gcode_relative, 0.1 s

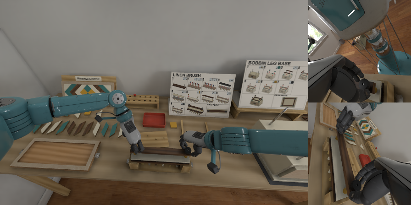R 389 -129 924, -1 -1 -100, 74 68 -1, 31, tips 15 24 125, 22 70 125, 4 69 125. L 390 108 928, 0 0 -100, 72 70 0, 31, tips 15 -23 124, 21 -69 125, 4 -70 126. Base. Camera 133 5 1425, 74 4 -67, 5 -100 0

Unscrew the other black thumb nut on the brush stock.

T1 G91 G1 X0.2 Y-0.4 Z-0.1 A0.0 B-0.1 C-12.1 S30.4
T2 G91 G1 X-0.1 Y-0.3 Z-0.5 A-0.2 B0.0 C-12.0 S31.2
